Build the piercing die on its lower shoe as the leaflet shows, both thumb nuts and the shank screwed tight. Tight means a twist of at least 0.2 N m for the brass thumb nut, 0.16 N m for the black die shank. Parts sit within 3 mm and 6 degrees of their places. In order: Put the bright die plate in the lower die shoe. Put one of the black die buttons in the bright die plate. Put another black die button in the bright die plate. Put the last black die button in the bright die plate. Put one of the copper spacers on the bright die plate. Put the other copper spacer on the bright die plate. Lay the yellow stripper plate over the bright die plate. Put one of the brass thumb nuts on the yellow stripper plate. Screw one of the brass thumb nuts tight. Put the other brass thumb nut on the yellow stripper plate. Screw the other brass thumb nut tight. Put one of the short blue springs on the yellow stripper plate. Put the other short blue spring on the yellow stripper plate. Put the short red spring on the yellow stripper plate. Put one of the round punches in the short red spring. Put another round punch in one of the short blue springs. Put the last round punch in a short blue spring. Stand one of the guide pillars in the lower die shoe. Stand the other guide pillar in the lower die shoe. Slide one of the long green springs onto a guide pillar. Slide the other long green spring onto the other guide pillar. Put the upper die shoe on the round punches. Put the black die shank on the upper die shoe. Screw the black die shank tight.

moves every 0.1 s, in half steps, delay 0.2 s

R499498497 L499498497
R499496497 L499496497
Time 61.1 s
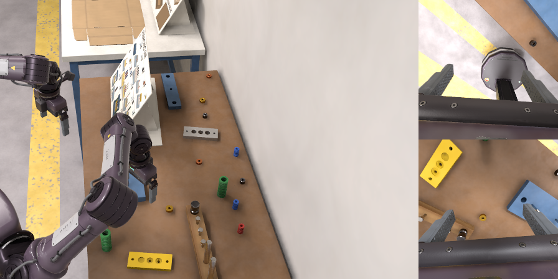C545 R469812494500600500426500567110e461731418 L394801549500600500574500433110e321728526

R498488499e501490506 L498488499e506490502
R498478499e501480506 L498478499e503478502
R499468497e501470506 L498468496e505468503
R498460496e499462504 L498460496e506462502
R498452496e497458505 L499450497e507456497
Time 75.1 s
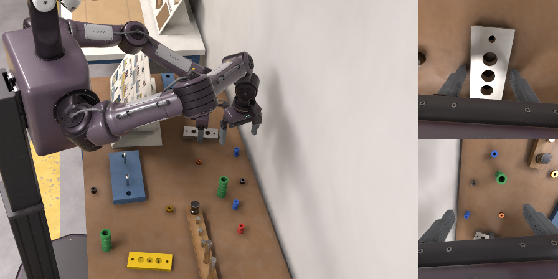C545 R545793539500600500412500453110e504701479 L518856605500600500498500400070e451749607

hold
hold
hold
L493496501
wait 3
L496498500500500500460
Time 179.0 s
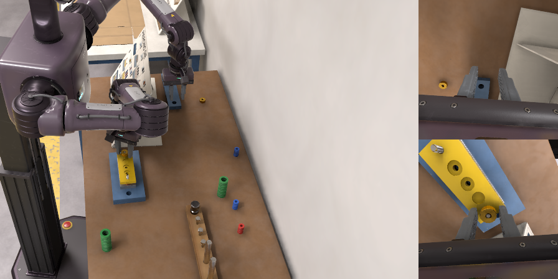C545 R449839556500600499402500521034e476736497 L492822617500600500402500479032e445724666

R496498498500386500500e497474514
R498498498500386500500e499486506
R498500498500388500500e500500500
R498500498500388500500e500496502
R498500498500388500500e502504496
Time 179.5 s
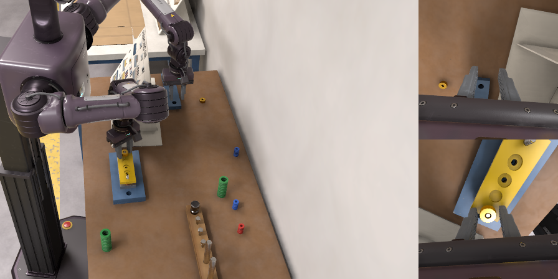C545 R449839556500600500436500423034e475728501 L492822617500600500402500479032e445724666

R498498498502386500500e500502498
R496498498502386500500e500500498
R498498498500396498500e500496502
R498500498500436500500
R498500498500478500500
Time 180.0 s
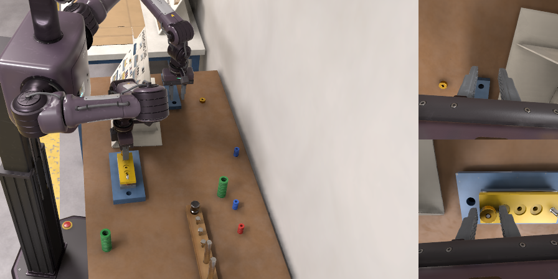C545 R449839556500600500539500408034e475728500 L492821617500600500402500479032e445724666

hold
R498498498
R498498498500502500466
R498498498500504500500
R498500498500514500500
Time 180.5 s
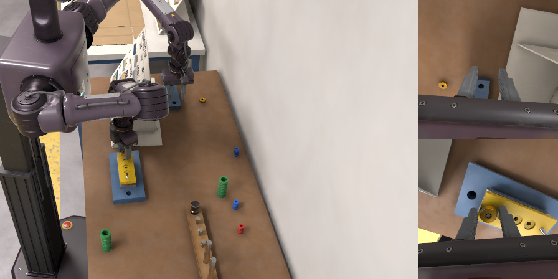C545 R449839556500600500563500423034e475728501 L492821617500600500402500479032e445723666

R498500498502554500500
R498498500502594500500
R498498498500610500500
R498498498500612500500
R498498498500612500500
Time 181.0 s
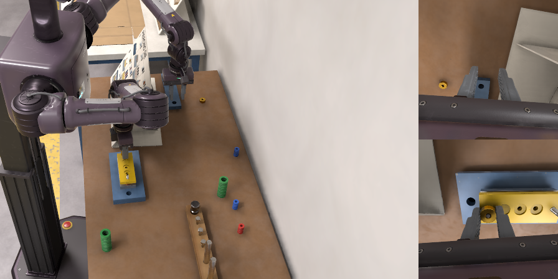C545 R449839556500600500517500402024e476732498 L492821617500600500402500479032e445723666

R498498498500614500500
R498498498500614500500e500512496
R498498498500612500500e500500502
R498498498500612500500e500496502
R498498498500614500500e500500500
